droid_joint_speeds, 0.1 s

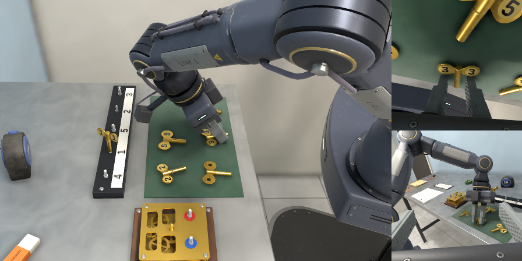R joints 12 -14 -4 145 72 73 55, 272 -74 240, 29 96 -7, 94 -30 -16, 110. L joints 28 39 34 97 -20 76 -126, 389 187 18, -43 -31 -85, 59 -81 0, 22. Torso joints 454. Base. Camera 265 748 510, 22 -72 -65, -94 -33 5

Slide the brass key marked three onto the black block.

[0.00, 0.00, 0.00, 0.00, 0.00, 0.00, 0.00, 0.00, 0.00, 0.00, 0.00, 0.00, 0.00, 0.00, 0.00, 1.00, 0.000, 0.000, 0.000, 0.00]
